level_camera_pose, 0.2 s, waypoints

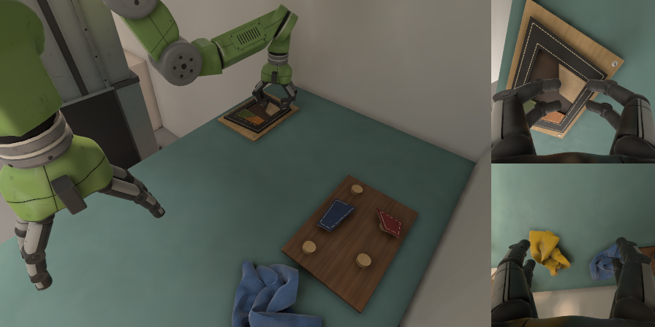R -190 321 191, 0 100 0, 75 0 66, 126, tips 18 -74 147, 18 74 147, -18 74 147, -18 -74 147. L 95 514 781, 0 100 0, 96 0 -27, 33, tips 18 25 130, 18 -24 130, -18 -25 130, -18 28 132. Base. Camera 546, 0 71 70, 100 0 0
R452580298500600500575500566126t500500500i500500500m500500500r500500500 L524628445500600500596500473033t500500500i500500500m500500500r500500500 B500500500

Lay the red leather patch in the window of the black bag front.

L530624439500600500597500478034i500499500r500498500
